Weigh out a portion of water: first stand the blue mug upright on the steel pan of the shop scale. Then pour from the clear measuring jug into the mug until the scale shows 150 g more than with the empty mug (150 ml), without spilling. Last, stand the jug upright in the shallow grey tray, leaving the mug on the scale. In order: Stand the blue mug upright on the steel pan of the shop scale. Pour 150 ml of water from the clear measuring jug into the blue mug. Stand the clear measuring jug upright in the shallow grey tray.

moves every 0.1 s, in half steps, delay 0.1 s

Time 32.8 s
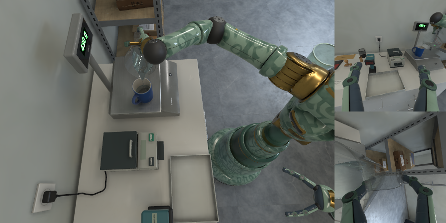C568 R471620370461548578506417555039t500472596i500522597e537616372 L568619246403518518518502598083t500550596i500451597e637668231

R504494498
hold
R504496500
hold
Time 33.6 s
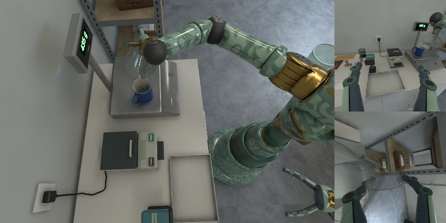C568 R471620369461548578506416554039t500472596i500522597e537616372 L568619246403518518518502598083t500550596i500451597e637668231

hold
R504496498502500502500
R504494498
R504494498502500500500
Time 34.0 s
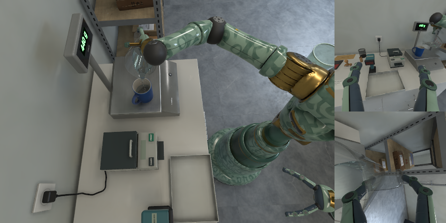C568 R471620369460547579506416554039t500472596i500522597e537616372 L568619246403518518518502598083t500550596i500451597e637668231

hold
hold
hold
hold
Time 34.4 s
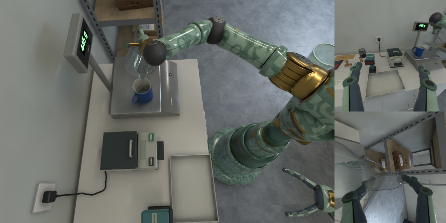C568 R471619369461547579506416553039t500472596i500522597e537616372 L568620246403518518518502598083t500550596i500451597e637668231

hold
hold
R504496502
R505500506496500500500
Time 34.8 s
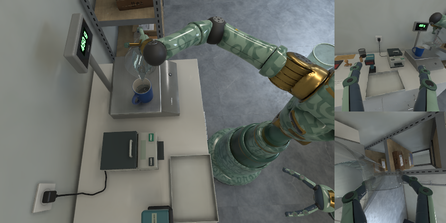C568 R471619369461547579506416553039t500472596i500522597e537616372 L568619246403518518518502598083t500550596i500451597e637668231

R505502512490500501500
R505502512490500501500
R507500507494500501500
hold
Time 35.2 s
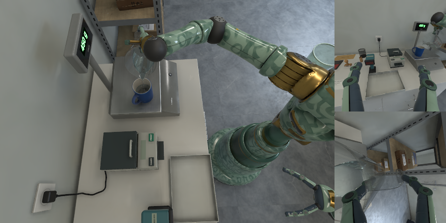C568 R471621371461552576506419558039t500472596i500522597e538616373 L568619246403518518519502598083t500550596i500451597e637668231

R504498500
hold
R504496500
hold
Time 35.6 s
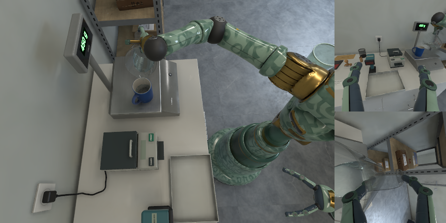C568 R471621371461552576506419559039t500472596i500522597e538617373 L568620246403518518518502598083t500550596i500451597e637668231

hold
hold
R505500508492500503500
R505506516484500503500
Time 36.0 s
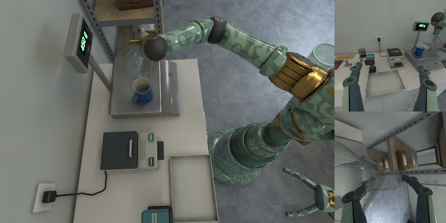C568 R471621371460552575506420559039t500472596i500522597e538617373 L568620246403518518518502598083t500550596i500451597e637668231

R506514524478500502500
R506520528474500502500
R507524532470500503500
R507526532466500503500
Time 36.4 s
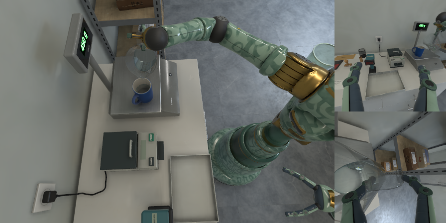C568 R471626377459564565508432572039t500472596i500522597e541619377 L568619246403518518519502598083t500550596i500451597e637668231

R507524536466500503500
R507518538466500503500
R507514539466500503500
R507514539466500503500
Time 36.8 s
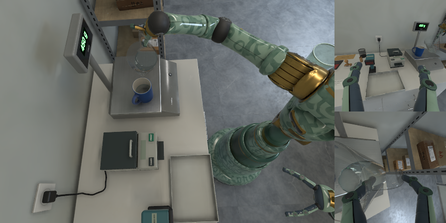C568 R472632384458578546509453588040t500472596i500523597e545624380 L568619246403518518519502598083t500550596i500451597e637668231

R507512534470500503500
R506508526474500504500
R506508520478500504500
R506506518482500502500
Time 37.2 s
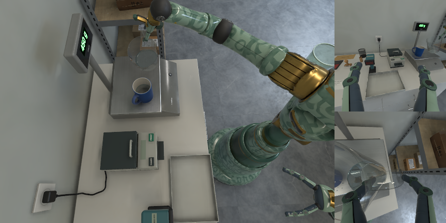C568 R473635391456585529510472596040t500472596i500523597e548627382 L568619246403518518519502598083t500550596i500451597e637668231

R505502510488500501500
hold
hold
hold
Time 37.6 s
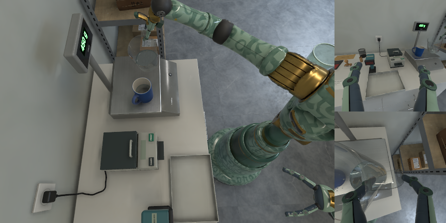C568 R473636393456587523510479597040t500472596i500523597e548628382 L568619246403518518518502598083t500550596i500451597e637668231

hold
hold
hold
hold
